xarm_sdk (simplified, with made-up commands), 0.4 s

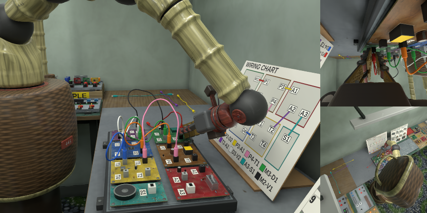R 583 72 870, -62 61 -49, -72 -70 3, 10. Base. Camera 711 -701 1160, -25 93 -26, 96 26 1
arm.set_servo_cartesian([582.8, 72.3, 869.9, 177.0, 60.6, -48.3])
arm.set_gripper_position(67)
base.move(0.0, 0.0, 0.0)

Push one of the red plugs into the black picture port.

arm.set_servo_cartesian([583.1, 72.3, 869.0, 177.1, 60.1, -48.3])
arm.set_gripper_position(166)
